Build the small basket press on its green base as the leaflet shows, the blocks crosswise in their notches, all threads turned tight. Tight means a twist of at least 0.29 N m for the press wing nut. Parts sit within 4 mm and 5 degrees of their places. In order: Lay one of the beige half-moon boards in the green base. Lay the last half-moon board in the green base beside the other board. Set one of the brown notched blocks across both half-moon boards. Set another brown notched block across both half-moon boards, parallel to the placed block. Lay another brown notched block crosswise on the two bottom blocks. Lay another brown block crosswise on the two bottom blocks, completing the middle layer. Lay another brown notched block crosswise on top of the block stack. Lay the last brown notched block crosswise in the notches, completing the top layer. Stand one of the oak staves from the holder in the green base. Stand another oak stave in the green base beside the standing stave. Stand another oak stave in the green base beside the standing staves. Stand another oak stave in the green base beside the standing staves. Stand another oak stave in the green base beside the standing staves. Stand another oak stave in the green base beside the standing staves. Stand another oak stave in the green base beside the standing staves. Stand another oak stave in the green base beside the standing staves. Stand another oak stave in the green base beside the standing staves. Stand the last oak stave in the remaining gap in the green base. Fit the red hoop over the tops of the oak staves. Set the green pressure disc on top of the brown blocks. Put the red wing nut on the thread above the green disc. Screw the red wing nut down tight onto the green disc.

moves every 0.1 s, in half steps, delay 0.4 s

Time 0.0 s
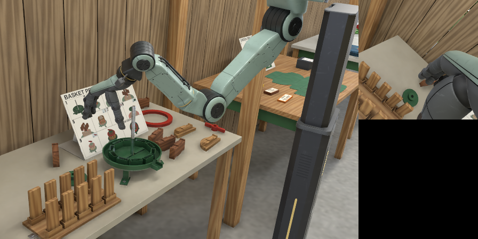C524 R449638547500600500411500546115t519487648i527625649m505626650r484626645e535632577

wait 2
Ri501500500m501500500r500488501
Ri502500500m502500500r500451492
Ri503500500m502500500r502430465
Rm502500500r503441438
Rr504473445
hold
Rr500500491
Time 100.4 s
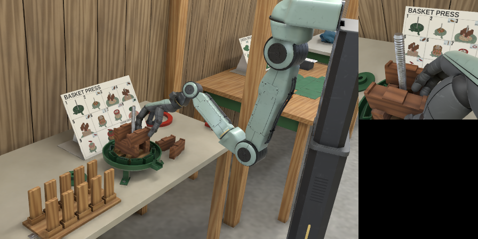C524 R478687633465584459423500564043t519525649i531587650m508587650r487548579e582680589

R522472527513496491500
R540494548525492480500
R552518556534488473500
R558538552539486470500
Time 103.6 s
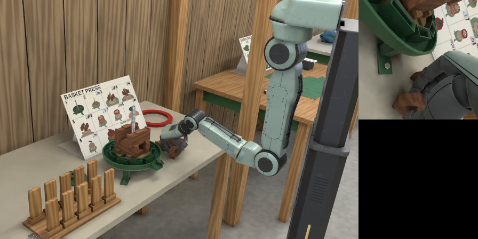C524 R510720656519589541409500542022t519532649i531573650m508574650r487548579e598681576

Rr500501497
R502498501
Rr500501497
hold
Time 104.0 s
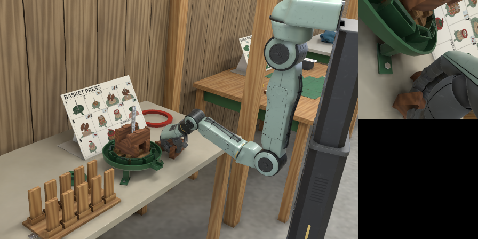C524 R510720656519589541409500542020t519535648i530573650m508574650r487548574e598681576

Ri497485495r500501497
hold
R500488500501500498500
R500468500r500502499
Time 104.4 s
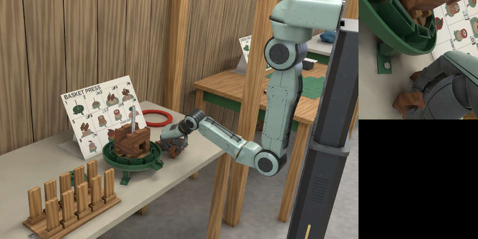C524 R510720656519589541409500542020t519534648i531573650m508574650r487549571e598681576

R498452499
R498448499
R498460499
R500482500
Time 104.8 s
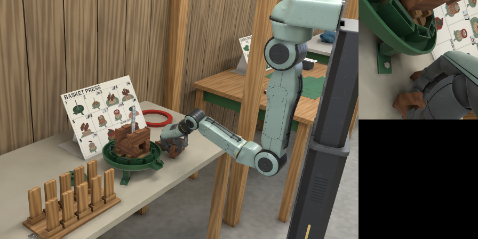C524 R510719656519589541409500542020t519534648i530573650m508574650r487550568e598681576

hold
hold
hold
R500494500
